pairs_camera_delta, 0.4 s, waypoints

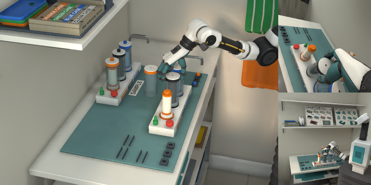R 134 -56 1854, 0 85 52, -96 15 -24, 61, tips 15 9 125, 23 85 126, 6 85 126, -10 40 65, -22 39 57. Base. Camera 1889, -1 -86 -51

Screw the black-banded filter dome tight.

position x=-1 y=+0 z=+0 rotation rx=-0.3 ry=-44.8 rz=-27.5 grip=-1 thumb thumb_x=+0 thumb_y=+0 thumb_z=+0 index index_x=+0 index_y=+0 index_z=+0 middle middle_x=+0 middle_y=+1 middle_z=+0 ring ring_x=+0 ring_y=+0 ring_z=+0 little little_x=+0 little_y=+0 little_z=+2 | base forward=+0 left=+0 turn_left=+0.0
